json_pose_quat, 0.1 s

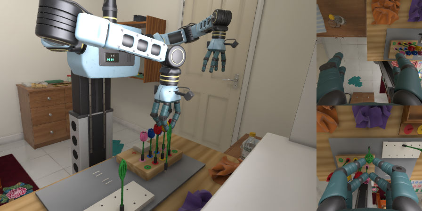R 460 -70 235, 0 -1 -100, 1 -100 1, 13, tips 18 -14 131, 19 15 131, -19 7 129, -19 -9 129. L 428 315 405, 0 0 -100, 0 -100 0, 112, tips 19 66 131, 19 -66 131, -19 -66 131, -19 66 131. Base. Camera 825 -554 465, -61 74 -27, 76 65 7
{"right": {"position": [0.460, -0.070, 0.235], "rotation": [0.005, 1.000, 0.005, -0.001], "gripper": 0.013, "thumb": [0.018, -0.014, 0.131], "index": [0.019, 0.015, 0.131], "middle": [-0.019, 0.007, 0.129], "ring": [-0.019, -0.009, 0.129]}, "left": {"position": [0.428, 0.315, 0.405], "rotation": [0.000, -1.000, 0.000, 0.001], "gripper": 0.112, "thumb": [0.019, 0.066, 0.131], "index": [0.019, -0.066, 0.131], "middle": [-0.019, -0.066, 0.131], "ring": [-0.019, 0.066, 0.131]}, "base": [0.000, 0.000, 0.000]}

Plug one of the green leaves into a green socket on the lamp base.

{"right": {"position": [0.448, 0.001, 0.235], "rotation": [0.001, 1.000, 0.005, 0.001], "gripper": 0.001, "thumb": [0.018, -0.009, 0.129], "index": [0.019, 0.006, 0.128], "middle": [-0.019, 0.006, 0.128], "ring": [-0.019, -0.008, 0.129]}, "left": {"position": [0.428, 0.315, 0.404], "rotation": [0.000, -1.000, 0.000, 0.002]}}
